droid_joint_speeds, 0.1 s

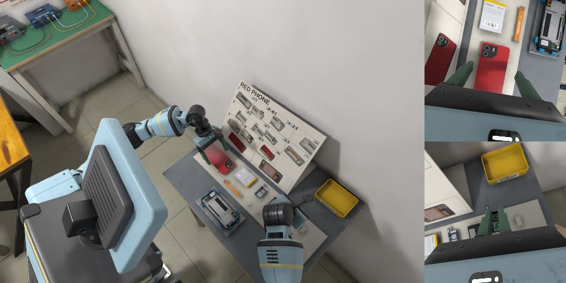R joints 119 48 -80 95 -123 74 53, 686 -292 85, 61 -6 -79, -8 -100 1, 14. L joints 110 26 -62 73 -87 86 -47, 627 98 61, -1 -50 -87, -100 1 1, 92. Torso joints 295. Base. Camera 320 -391 1025, 29 48 -83, 75 -65 -11

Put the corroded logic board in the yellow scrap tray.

[-0.02, -0.38, 0.06, -1.03, -0.06, -0.39, -0.45, 1.00, 0.00, 0.00, 0.00, -0.04, 0.00, 0.00, -0.04, 0.17, 0.000, 0.000, 0.000, 0.00]
